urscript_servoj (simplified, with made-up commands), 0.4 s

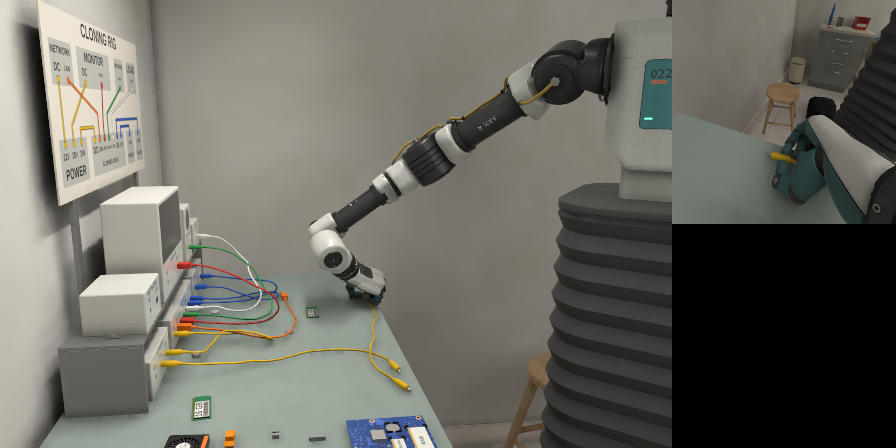R joints -18 58 41 -124 94 14, -11 -628 -3, -38 -34 -86, -67 74 0, 2, tips 18 32 106, 19 56 108, 7 43 74, -10 40 66, -21 39 59. Torso joints 444. Base. Camera 1089 73 470, -79 -57 -21, -58 81 0
servoj([-0.3134, 1.0137, 0.7125, -2.1648, 1.6352, 0.2490])
rq_move(249)
set_thumb([0.018, 0.032, 0.106])
set_index([0.019, 0.056, 0.108])
set_middle([0.007, 0.043, 0.074])
set_ring([-0.010, 0.040, 0.066])
set_little([-0.021, 0.039, 0.059])
set_torso([0.444])
set_base([0.000, 0.000, 0.0000])

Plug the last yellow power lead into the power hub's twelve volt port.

servoj([-0.3107, 1.0121, 0.7098, -2.1672, 1.6336, 0.2488])
rq_move(255)
set_thumb([0.018, 0.041, 0.102])
set_index([0.020, 0.048, 0.103])
set_middle([0.007, 0.044, 0.069])
set_ring([-0.010, 0.040, 0.060])
set_little([-0.020, 0.040, 0.055])
set_base([0.000, 0.000, -0.0003])
